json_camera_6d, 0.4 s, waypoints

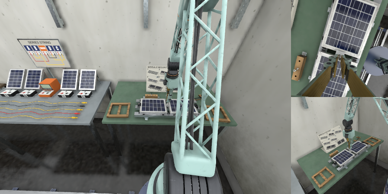R 209 22 975, 2 76 65, 15 64 -76, 10. Base. Camera 1605, 0 -76 -64
{"arm": {"position": [0.209, 0.022, 0.975], "rotation": [0.988, -0.113, 0.103, 0.152, 0.636, -0.757], "gripper": 0.010}, "base": [0.000, 0.000, 0.000]}

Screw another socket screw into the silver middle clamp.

{"arm": {"position": [0.210, 0.030, 0.982], "rotation": [0.988, -0.122, 0.097, 0.153, 0.641, -0.752], "gripper": 0.002}, "base": [0.000, 0.000, 0.000]}
